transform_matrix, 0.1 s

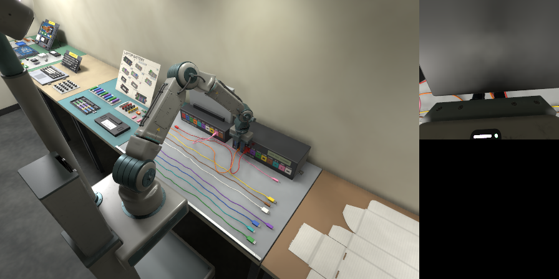R 604 -79 52, -1 0 -100, -1 -100 0, 16. Base. Camera -180 -532 890, 58 49 -66, 64 -77 -1
matrix: 1.000 -0.012 -0.011 0.604 -0.012 -1.000 -0.002 -0.079 -0.011 0.002 -1.000 0.052; gripper: 0.016
base: 0.000 0.000 0.000

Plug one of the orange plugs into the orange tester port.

matrix: 1.000 -0.013 -0.010 0.621 -0.013 -1.000 -0.002 -0.080 -0.010 0.002 -1.000 0.052; gripper: 0.000
